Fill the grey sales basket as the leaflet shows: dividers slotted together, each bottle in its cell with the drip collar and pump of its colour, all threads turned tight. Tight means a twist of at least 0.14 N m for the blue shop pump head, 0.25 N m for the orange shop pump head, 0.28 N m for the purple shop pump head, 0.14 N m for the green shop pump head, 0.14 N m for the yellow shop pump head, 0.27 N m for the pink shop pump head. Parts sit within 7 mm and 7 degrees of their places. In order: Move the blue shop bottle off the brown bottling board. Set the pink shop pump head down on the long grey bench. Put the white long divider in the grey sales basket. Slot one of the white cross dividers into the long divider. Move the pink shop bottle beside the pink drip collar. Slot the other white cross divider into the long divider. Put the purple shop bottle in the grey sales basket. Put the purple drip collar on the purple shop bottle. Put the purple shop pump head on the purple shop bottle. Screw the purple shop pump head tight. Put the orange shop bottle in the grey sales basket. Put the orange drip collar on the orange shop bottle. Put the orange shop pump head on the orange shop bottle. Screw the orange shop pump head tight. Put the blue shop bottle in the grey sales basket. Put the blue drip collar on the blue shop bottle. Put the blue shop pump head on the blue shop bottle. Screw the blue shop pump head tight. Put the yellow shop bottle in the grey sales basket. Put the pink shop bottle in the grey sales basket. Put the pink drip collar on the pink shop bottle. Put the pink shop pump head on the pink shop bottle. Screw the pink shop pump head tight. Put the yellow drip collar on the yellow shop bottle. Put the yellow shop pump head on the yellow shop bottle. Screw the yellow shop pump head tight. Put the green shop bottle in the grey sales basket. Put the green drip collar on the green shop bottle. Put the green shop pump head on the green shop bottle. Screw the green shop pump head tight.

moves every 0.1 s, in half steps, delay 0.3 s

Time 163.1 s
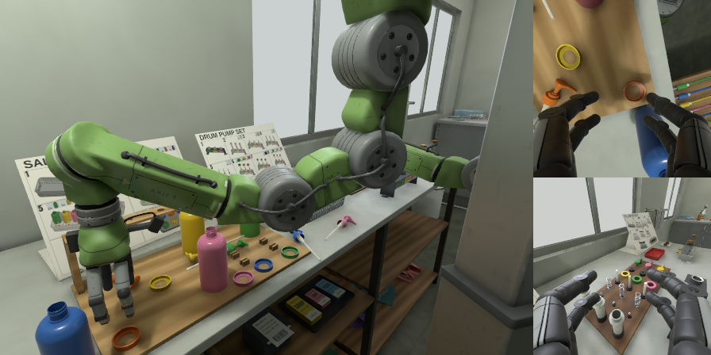C518 R587558529514524596599500485068t518458647i518542647m482542646r482458647e630549412 L435590352500600502543502410064t519540646i518460647m482460646r482540647e507549369

L503510497
hold
hold
hold
hold
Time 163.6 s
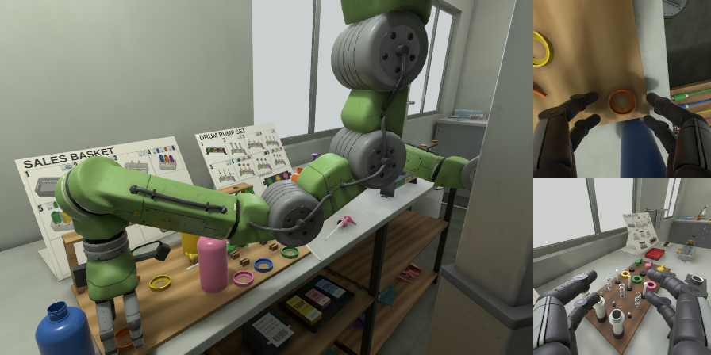C518 R587558529514524596599500485068t518458647i518542647m482542646r482458647e630549412 L437597349500600500548500412064t519540646i518460647m482460646r482540647e509553369

hold
L504500501
hold
L504498499
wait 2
Lt500497500i500503500m500503500r500497500
L502500499t500491500i500509500m500509500r500491500
L502502499t500498500i500502500m500502500r500498500
L502502499t500493499i500510499m500510499r500490499
